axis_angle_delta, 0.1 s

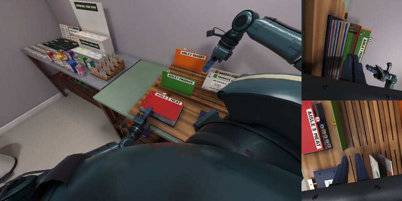R 315 -555 221, 23 16 -96, 42 -91 -5, 16. L 360 -232 66, 44 -90 0, 1 0 100, 2. Base. Head -35 49. Camera 93 -45 514, 54 -38 -75, -58 -81 0

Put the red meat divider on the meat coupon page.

right position: -2.4 -4.8 0.3; rotation: -0.36 -0.93 0.00 2.1
left position: -0.1 0.1 0.1; rotation: -0.43 0.81 -0.41 1.2; gripper: 0.0
base: 0.0 0.0 0.0
